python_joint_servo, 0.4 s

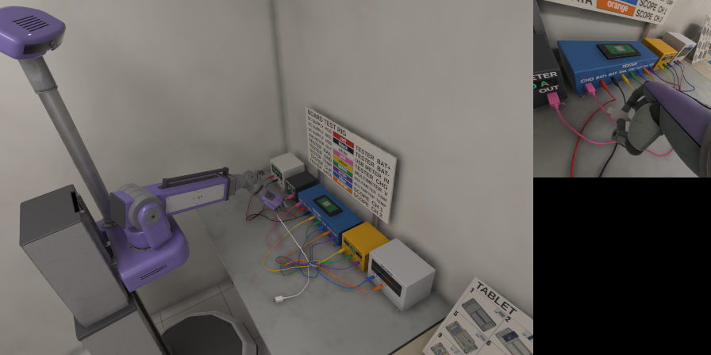R joints -16 69 23 -38 -52 103, 614 78 72, 23 20 -95, 48 -88 -7, 0, tips 17 35 105, 19 60 104, 7 33 70, -8 29 65, -17 31 57. Torso joints 697. Base. Camera 27 -977 1098, 38 73 -57, 84 -53 -12
arm.servo_j([-0.275, 1.203, 0.023, -0.659, -0.902, 1.801])
arm.gripper.move(0.000)
arm.move_thumb(0.017, 0.035, 0.105)
arm.move_index(0.019, 0.060, 0.104)
arm.move_middle(0.007, 0.033, 0.070)
arm.move_ring(-0.008, 0.029, 0.065)
arm.move_little(-0.017, 0.031, 0.057)
torso.move(0.697)
base.move(0.000, 0.000, 0.000)

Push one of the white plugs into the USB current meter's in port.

arm.servo_j([-0.457, 1.278, 0.142, -0.634, -1.322, 2.269])
arm.move_thumb(0.020, 0.054, 0.090)
arm.move_index(0.023, 0.041, 0.091)
arm.move_middle(0.007, 0.032, 0.071)
arm.move_ring(-0.008, 0.029, 0.064)
arm.move_little(-0.016, 0.031, 0.057)
